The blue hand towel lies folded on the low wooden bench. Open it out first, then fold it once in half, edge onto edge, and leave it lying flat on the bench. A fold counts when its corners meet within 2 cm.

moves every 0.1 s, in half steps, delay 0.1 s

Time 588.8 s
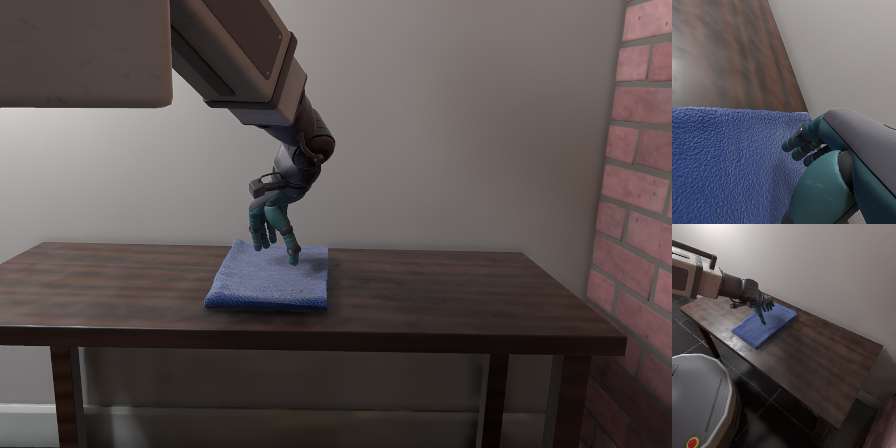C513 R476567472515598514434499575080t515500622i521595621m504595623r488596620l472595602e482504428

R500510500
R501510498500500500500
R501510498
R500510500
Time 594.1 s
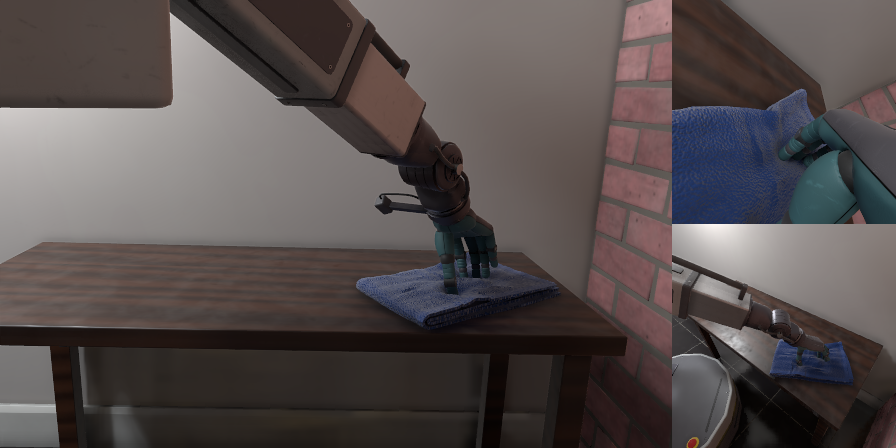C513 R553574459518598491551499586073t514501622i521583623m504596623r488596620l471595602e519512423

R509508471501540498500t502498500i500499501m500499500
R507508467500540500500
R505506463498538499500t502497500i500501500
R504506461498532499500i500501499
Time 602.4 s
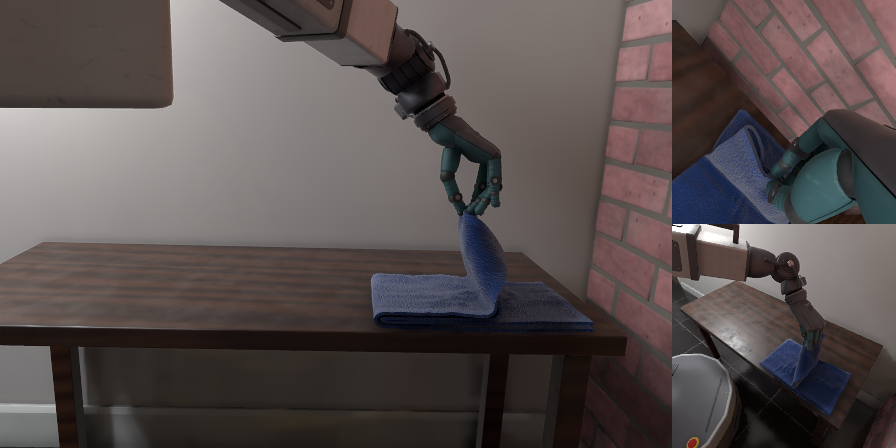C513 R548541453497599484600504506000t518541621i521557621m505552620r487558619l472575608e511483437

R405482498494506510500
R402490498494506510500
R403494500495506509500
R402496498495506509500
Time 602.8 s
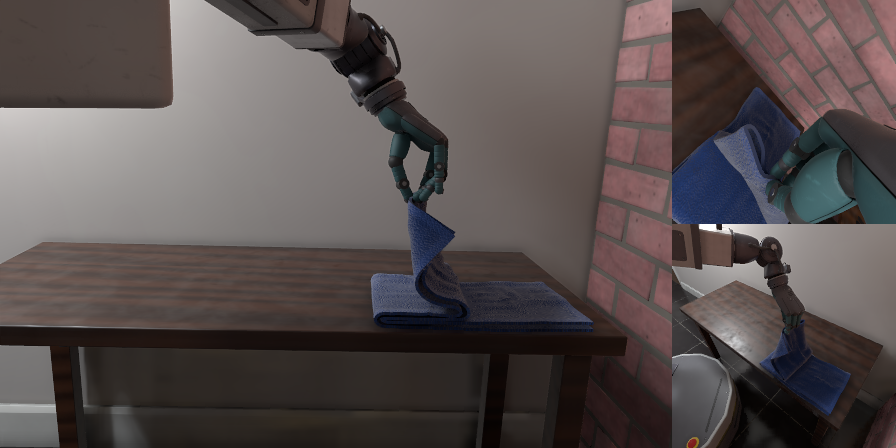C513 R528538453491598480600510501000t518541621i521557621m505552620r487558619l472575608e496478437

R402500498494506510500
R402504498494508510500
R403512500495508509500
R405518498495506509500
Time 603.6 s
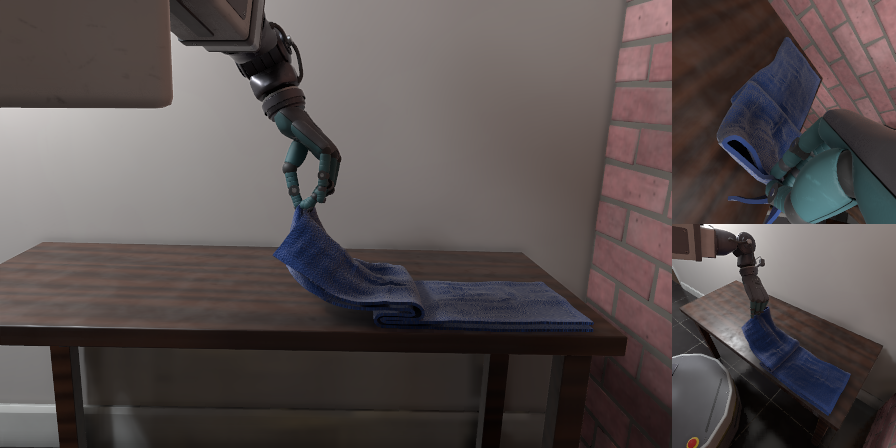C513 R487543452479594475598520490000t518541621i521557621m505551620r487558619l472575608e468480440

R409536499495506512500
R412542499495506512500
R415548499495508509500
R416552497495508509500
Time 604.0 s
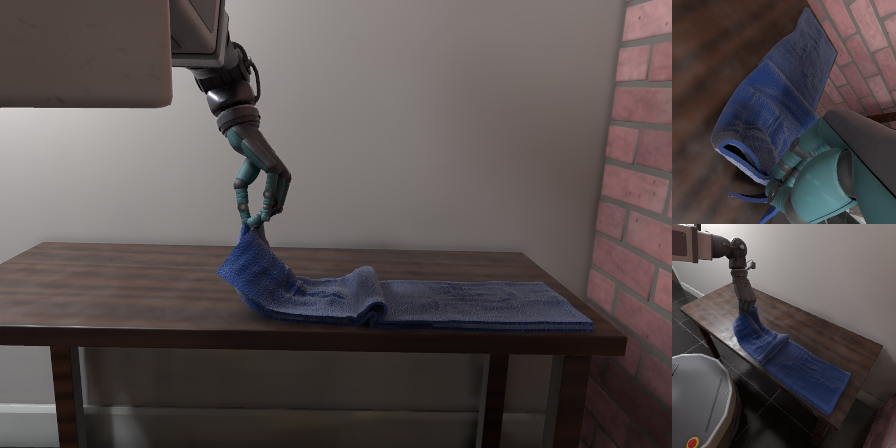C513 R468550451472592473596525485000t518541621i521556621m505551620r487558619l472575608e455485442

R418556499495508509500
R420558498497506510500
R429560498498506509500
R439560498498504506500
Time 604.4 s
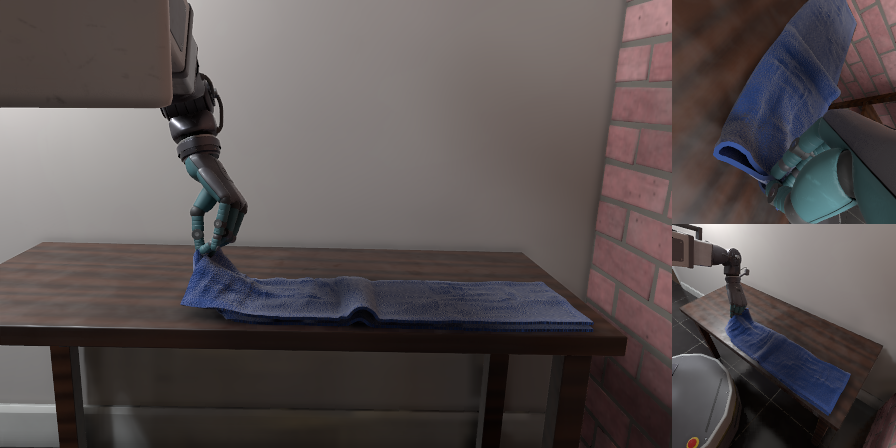C513 R451562450466590472594529480000t518541621i521556621m505551620r487558619l472575608e444495444

R453552500499504504500
R467538499499502504500
R484520500
hold
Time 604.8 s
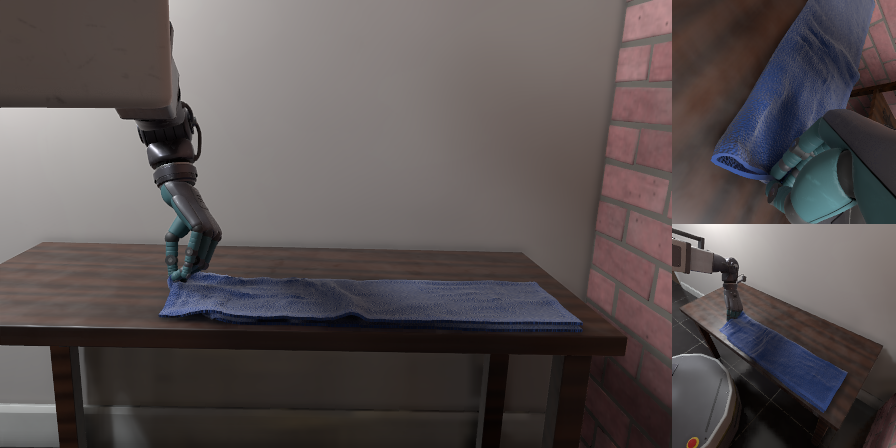C513 R441571450463589472592531478000t518541621i521556621m505551620r487558619l472575608e436504445

hold
hold
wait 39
R504478493500502497500
R506456487
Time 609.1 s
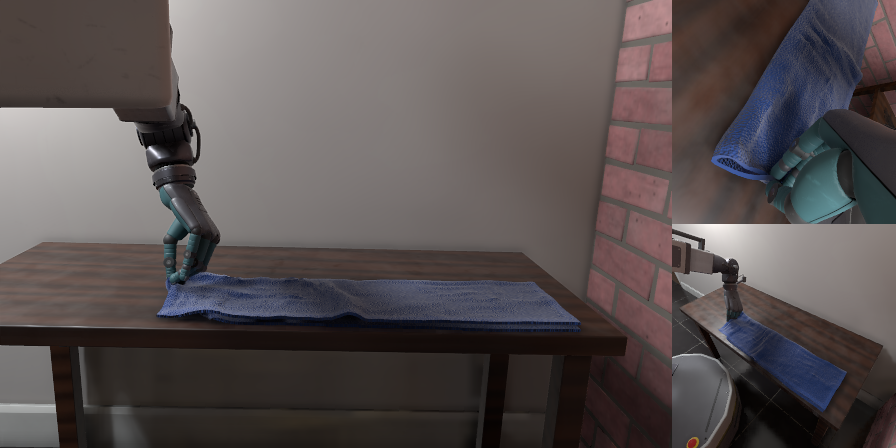C513 R441572450463589472592532478000t518541621i521556621m505551620r487558619l472575608e436504446

R507442482500504494500
R510438479498504493500
R511440475498504493500
R512444473500502494500
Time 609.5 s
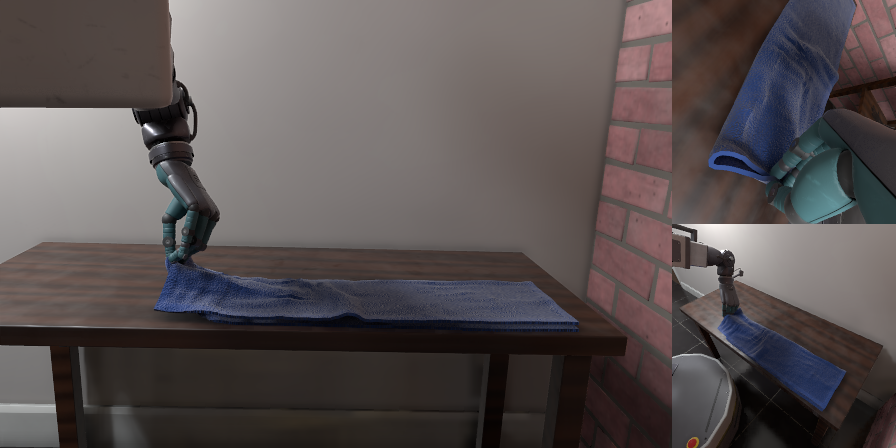C513 R443561447466590472593528476000t518541621i521556621m505551620r487558619l472575608e436496442

R511456478498502496500
R509466484498502496500
R505482491
hold
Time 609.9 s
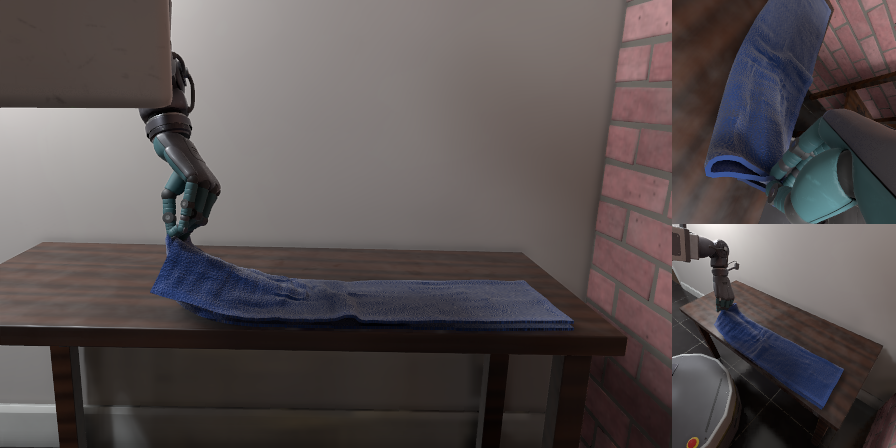C513 R445551442469591472593524474000t518541621i521556621m505551620r487558619l472575608e436488437

hold
hold
hold
hold
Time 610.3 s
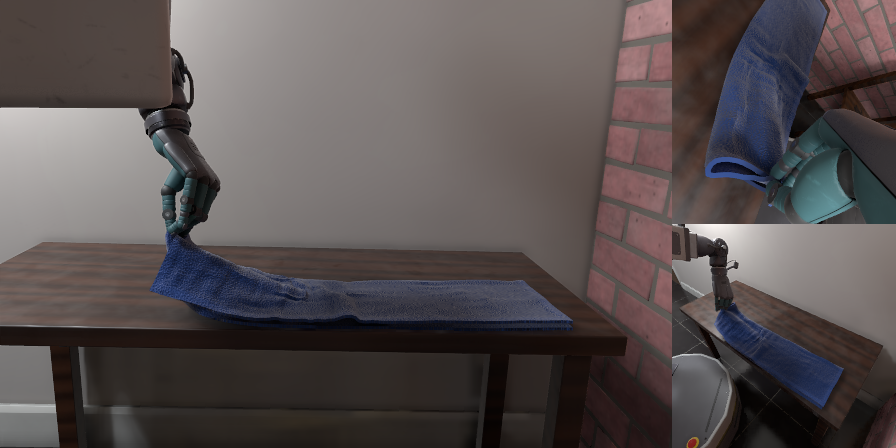C513 R445551442469591472594524474000t518541621i521556621m505551620r487558619l472575608e436487437

hold
hold
hold
hold
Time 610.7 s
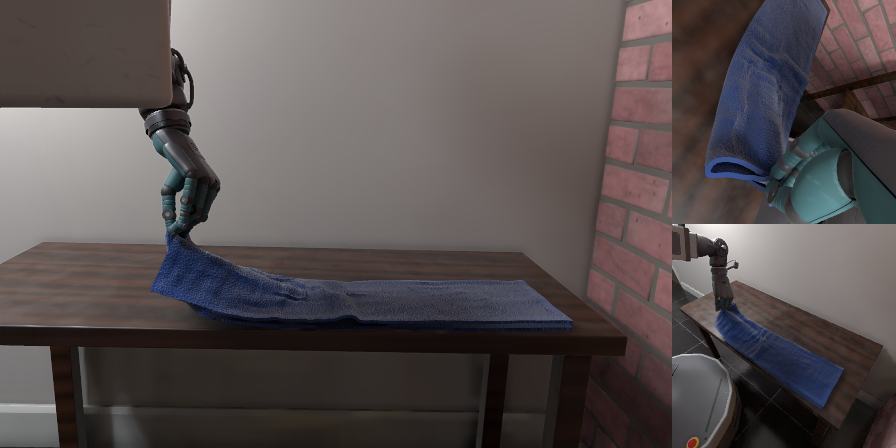C513 R445551442469591472594524474000t518541621i521556621m505551620r487558619l472575608e436487437

hold
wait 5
R502516504500498500500
R502532510
R502536523500496500500
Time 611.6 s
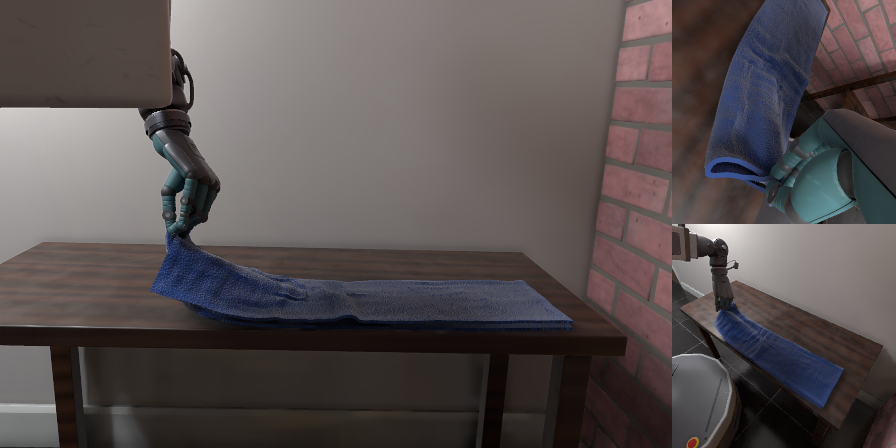C513 R445552442469591472594524474000t518541621i521556621m505551620r487558619l472575608e436488437

R501532533500496500500
R499530541500496500500
R497530544502496501500
R492530543502496501500
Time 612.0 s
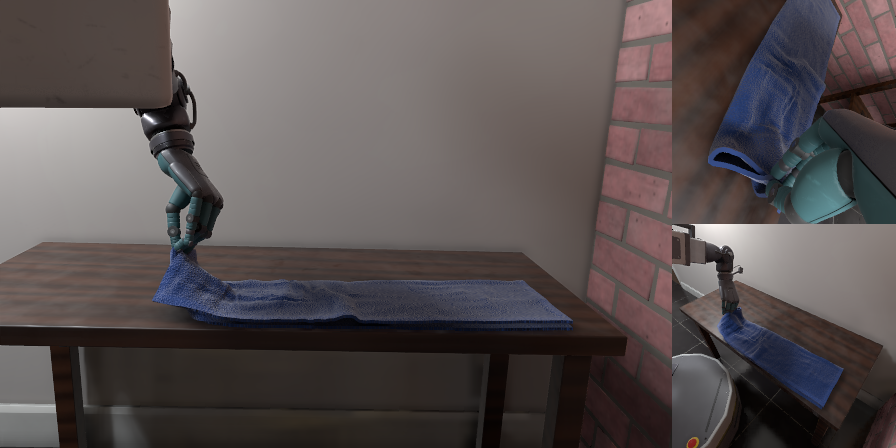C513 R445559448470591471594523477000t518541621i521556621m505551620r487558619l472575608e435495444

R489534538500496500500
R488536529500496500500
R488534521
R493520512
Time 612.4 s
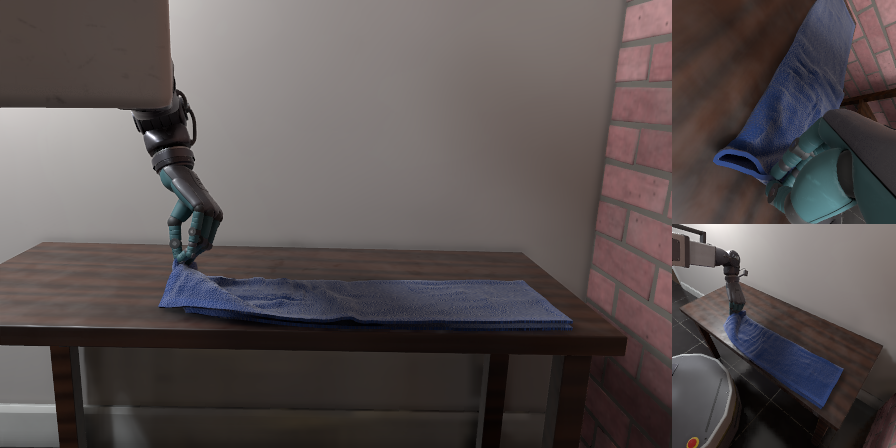C513 R442566456471591470595524479000t518541621i521556621m505551619r487558619l472575608e433501452

hold
hold
hold
R493508489500502506500
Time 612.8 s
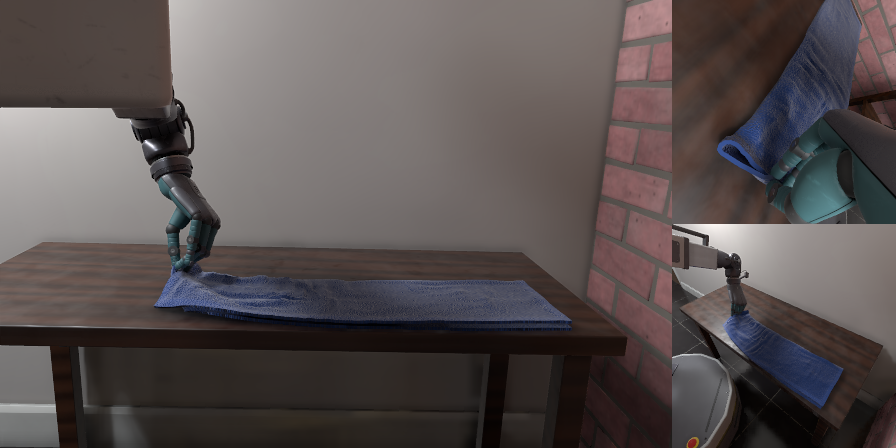C513 R441569458471591470595524480000t518541621i521556621m505551619r487558619l472575608e432504453

R487518478500504513500
R486520470500504516500
R491516474500504513500
R496508483
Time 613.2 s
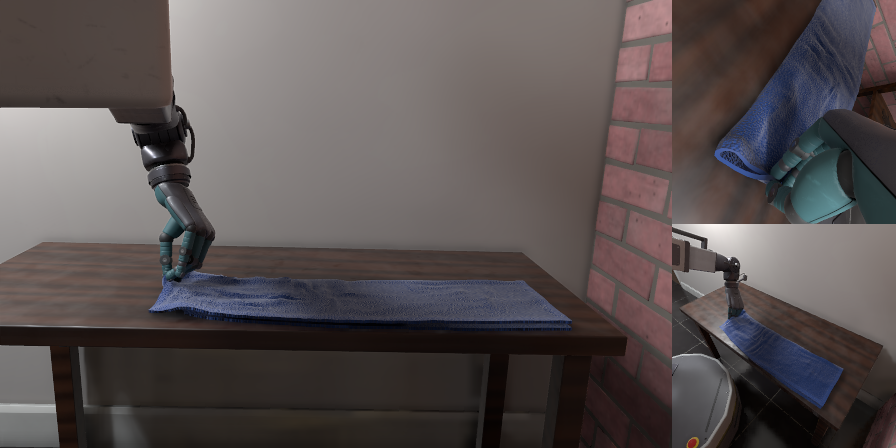C513 R438572453463588471592531478000t518541621i521556621m505551619r487558619l472575608e433505450

R500504494
hold
hold
R507474495500500497500
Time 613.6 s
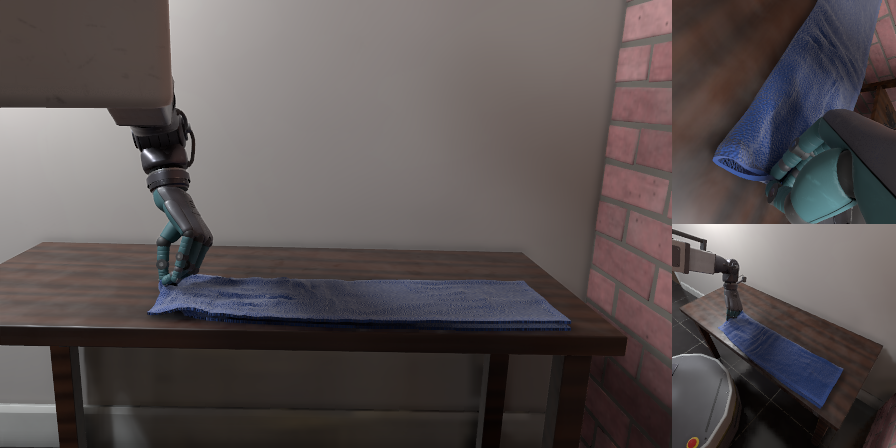C513 R438573452462588471592532477000t518541621i521556621m505551619r487558619l472575608e434506448

R513450490500502494500
R519434484498504493500
R521432478495506493500
R526436469488510495500
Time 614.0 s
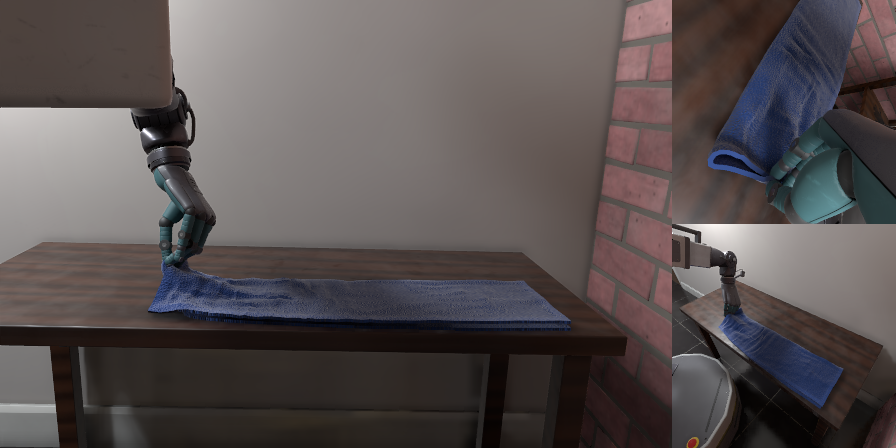C513 R440563450465589471592529475000t518541621i521556621m505551619r487558619l472575608e434499446

R531442460480514499500
R533450455476516501500
R531458448475518502500
R529472441476518506500
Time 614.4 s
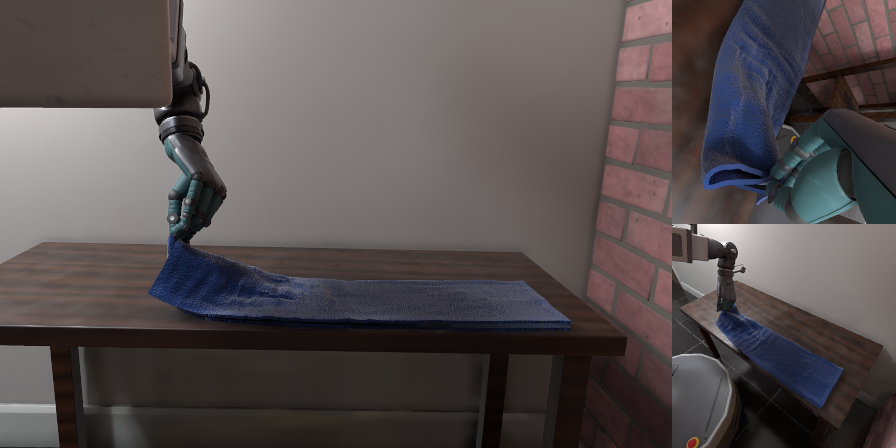C513 R446551441462585464590523462000t517541621i521556621m505551619r487558619l472575608e440491444

R528486435477516509500
R527496431478512513500
R524500431480512514500
R521502441484510513500
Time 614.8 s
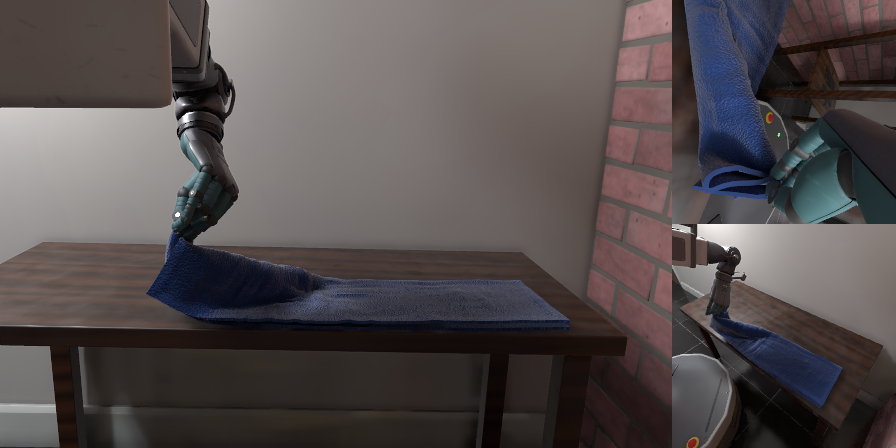C513 R451548427452576456583523449000t517541621i521556621m505551619r487558619l472575608e449490439

R515502458487506510500
R509500476492502506500
R504500493
hold
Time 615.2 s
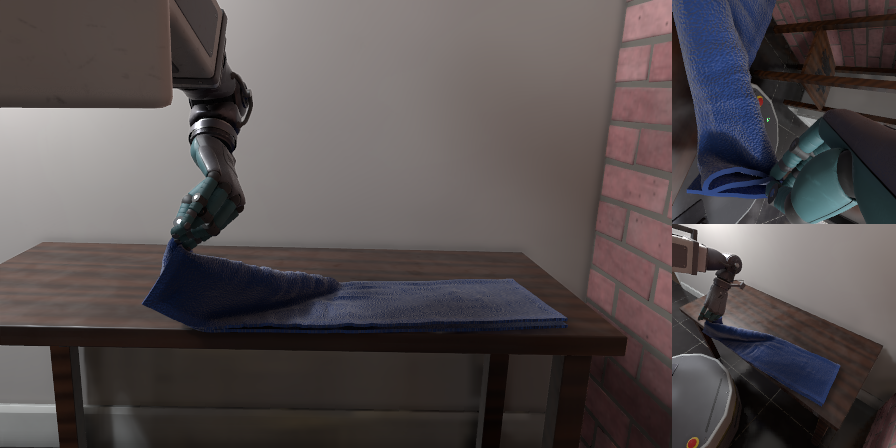C513 R453548419445569453579524444000t517541621i521556621m505551619r487558619l472575608e455493434

hold
hold
hold
hold
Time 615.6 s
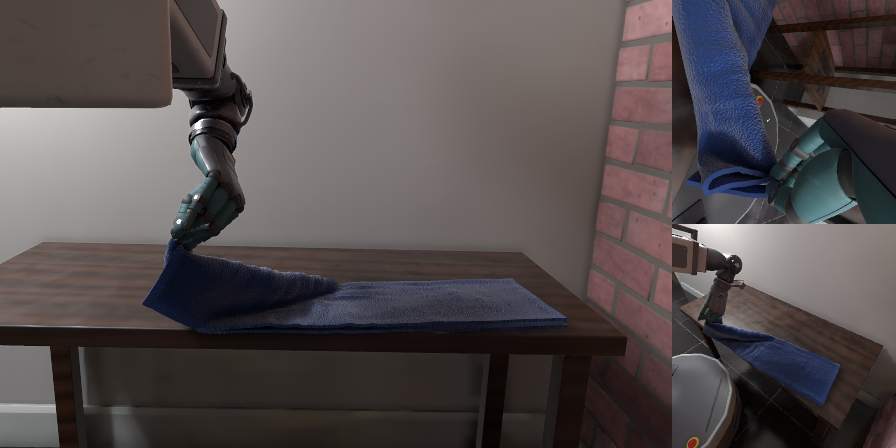C513 R453548419446569452579524444000t517541621i521556621m505551619r487558619l472575608e455493434

hold
hold
hold
hold
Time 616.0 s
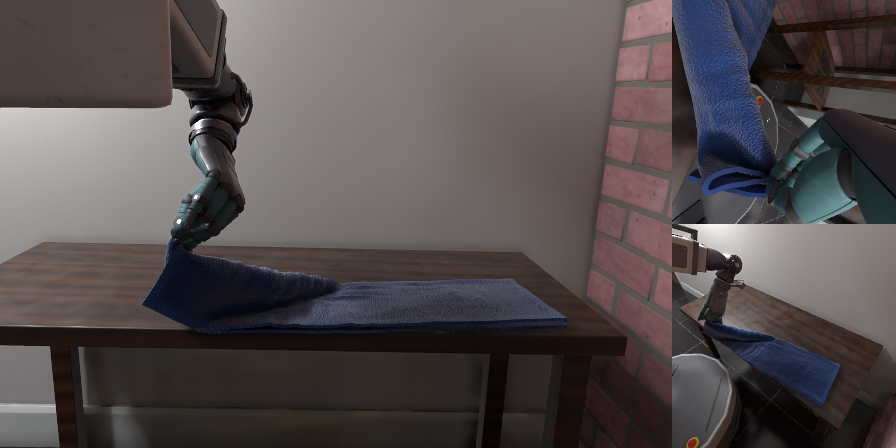C513 R453548419446569452579524444000t517541621i521556621m505551619r487558619l472575608e455493434

hold
hold
hold
hold
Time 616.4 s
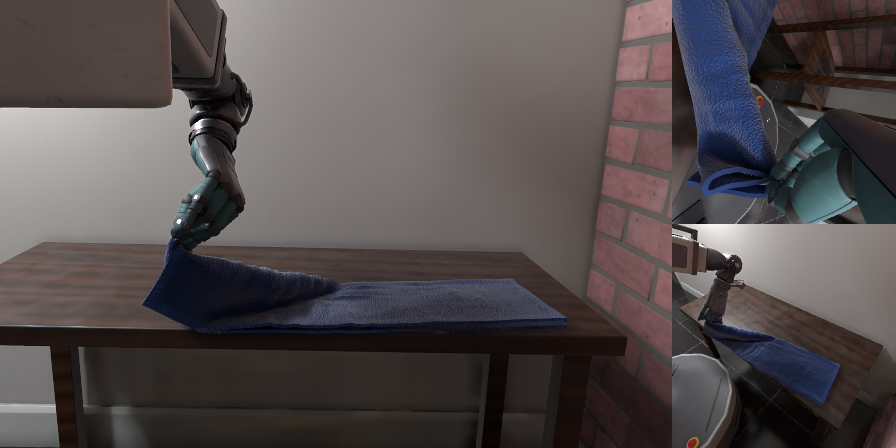C513 R453548419446569452579524444000t517541621i521556621m505551619r487558619l472575608e455493434

hold
hold
hold
hold
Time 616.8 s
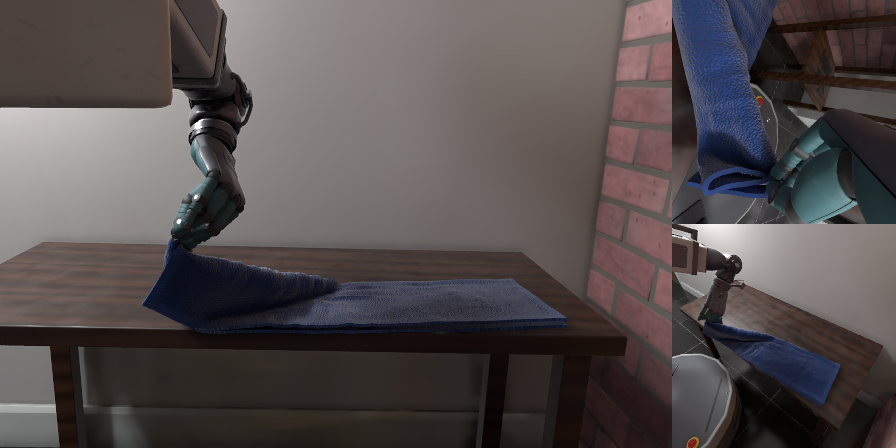C513 R453548419446569452579524444000t517541621i521556621m505551619r487558619l472575608e455493434

R519506484495498493500
R534512469490496487500
R539518463489494483500
R538522464487490481500
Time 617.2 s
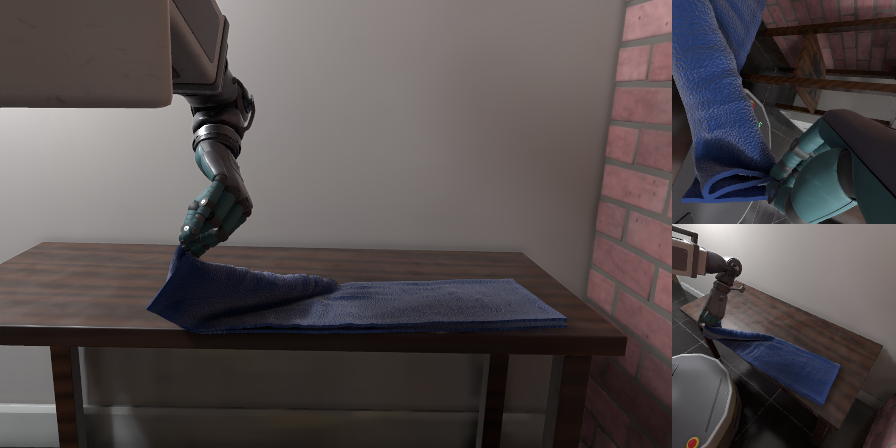C513 R458550415451570449581517444000t517541621i521556621m505551619r487558619l472575608e456495433

R535528464489482483500
R530534468490476487500
R521542476497476497500
R514546486502480510500
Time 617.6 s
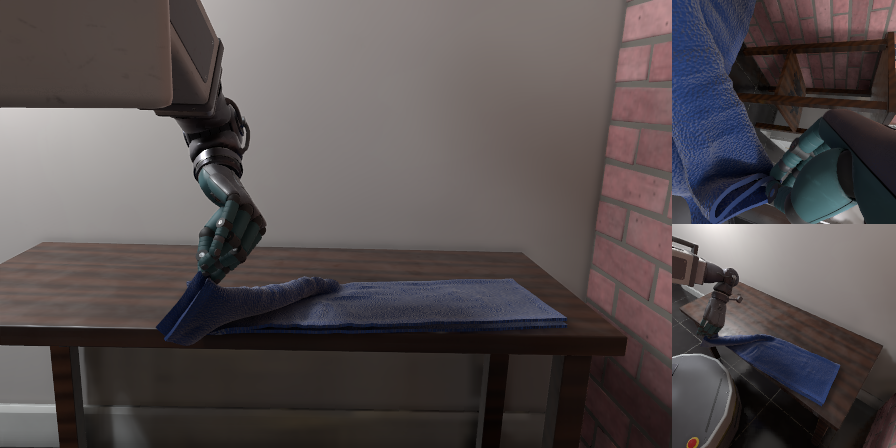C513 R465556408465570438589504455000t517541621i521556621m505551619r487558619l472575608e455502429

R508546494507488516500
R503540500509496521500
R500524500507498514500
R500508500503500505500
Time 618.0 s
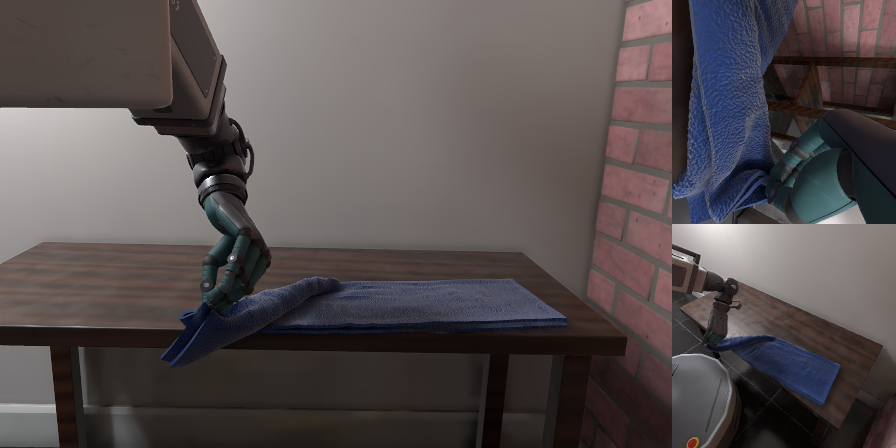C513 R466565406461569438591517462000t518541621i521556621m505551619r487558619l472575608e456508426

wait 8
R503500500
hold
hold
hold
R483496517505504504500
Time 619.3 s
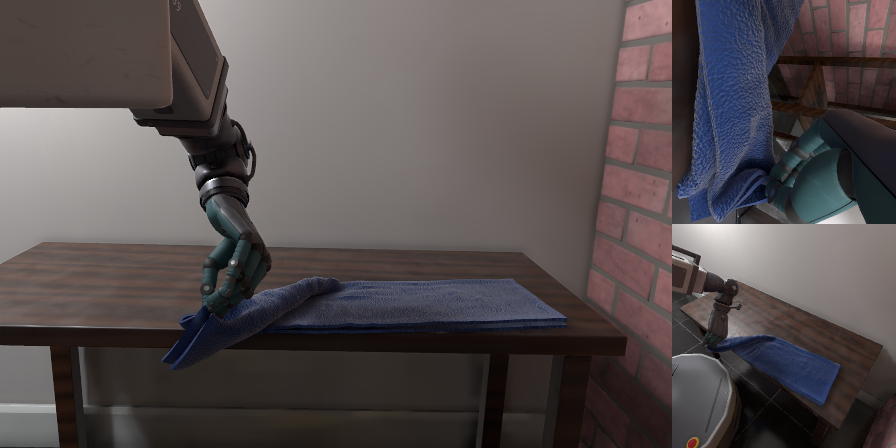C513 R466566406461569439591518462000t518541621i521556621m505551619r487558619l472575608e457508426

R466492534510508506500
R460492545513508506500
R457494548515508504500
R457496550516504503500
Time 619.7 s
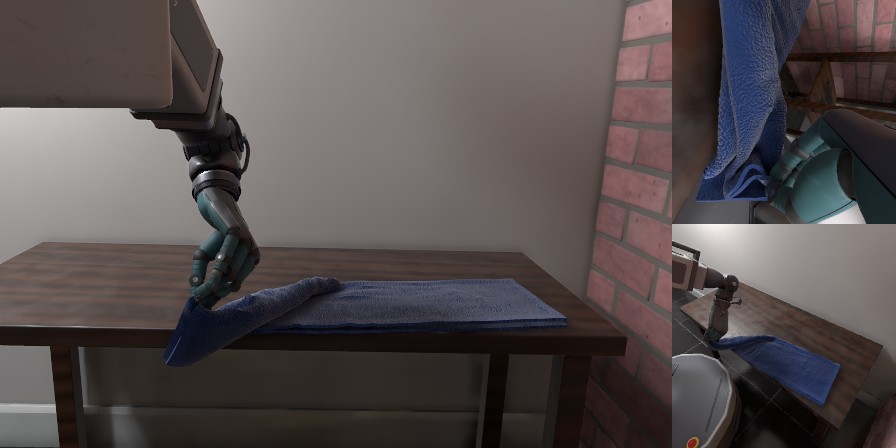C513 R460565412457571445589522459000t518541621i521556621m505551619r487558619l472575608e454506429

R459498552520500501500
R462502554521498500500
R464504556520496498500
R465504557518494497500
